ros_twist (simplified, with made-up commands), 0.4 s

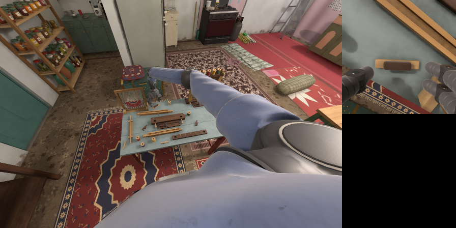R 954 -206 76, -1 0 -100, -28 96 1, 80, tips 0 -52 177, 15 51 178, -15 50 178. Base. Head -23 53. Camera 128 -33 998, 54 -23 -81, -40 -92 0

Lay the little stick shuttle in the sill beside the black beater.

twist: {linear: {x: 0.005, y: -0.002, z: -0.006}, angular: {x: 0.00, y: 0.00, z: 0.02}}
gripper: {position: 0.080}
thumb: {thumb_x: 0.000, thumb_y: 0.000, thumb_z: 0.000}
index: {index_x: 0.000, index_y: 0.000, index_z: 0.000}
middle: {middle_x: 0.000, middle_y: 0.000, middle_z: 0.000}
cmd_vel: {linear: {x: 0.000, y: 0.000}, angular: {z: 0.000}}
head: {pan: 0.00, tilt: 0.00}
